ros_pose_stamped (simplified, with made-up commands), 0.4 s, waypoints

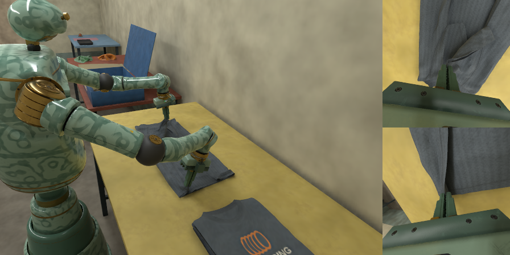R 499 -252 48, -33 0 -94, 94 0 -33, 3. L 613 251 111, 13 -1 -99, -99 0 -13, 3. Base. Camera 107 -994 726, 42 79 -45, 89 -45 4
right_pose: {position: {x: 0.4989, y: -0.2522, z: 0.0483}, orientation: {x: -0.697, y: -0.697, z: 0.121, w: 0.119}}
right_gripper: {position: 0.0029}
left_pose: {position: {x: 0.6129, y: 0.2510, z: 0.1109}, orientation: {x: -0.705, y: 0.706, z: -0.048, w: 0.044}}
left_gripper: {position: 0.0029}
base: {forward: 0.0000, left: 0.0000, turn_left: 0.000}

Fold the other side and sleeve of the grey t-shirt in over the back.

right_pose: {position: {x: 0.5086, y: -0.2541, z: 0.0455}, orientation: {x: -0.698, y: -0.698, z: 0.114, w: 0.112}}
right_gripper: {position: 0.0058}
left_pose: {position: {x: 0.6245, y: 0.2531, z: 0.0901}, orientation: {x: -0.704, y: 0.705, z: -0.064, w: 0.058}}
left_gripper: {position: 0.0057}
